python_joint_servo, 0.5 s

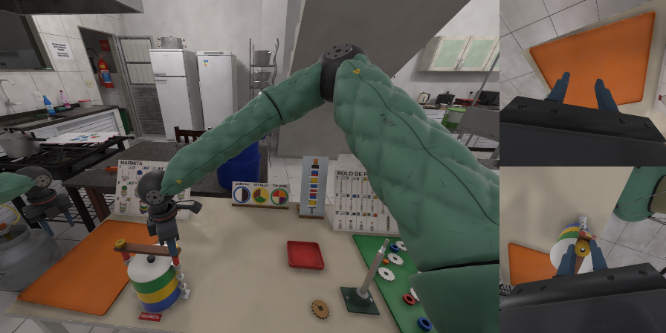R joints 118 12 -119 116 -73 58 168, 580 120 244, 0 0 -100, -97 -25 0, 27. L joints 95 64 -104 87 92 -80 -116, 819 558 181, -1 0 -100, 66 -75 0, 48. Torso joints 701. Base. Camera 153 -15 710, 87 -20 -45, -22 -98 1
right.servo_j([2.059, 0.201, -2.084, 2.025, -1.269, 1.020, 2.933])
right.gripper.move(0.027)
left.servo_j([1.653, 1.110, -1.822, 1.518, 1.614, -1.393, -2.016])
left.gripper.move(0.048)
torso.move(0.701)
base.move(0.000, 0.000, 0.000)

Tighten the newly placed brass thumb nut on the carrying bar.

right.servo_j([2.059, 0.199, -2.084, 2.024, -1.272, 1.022, 2.924])
right.gripper.move(0.037)
left.servo_j([1.654, 1.111, -1.822, 1.522, 1.612, -1.394, -2.014])
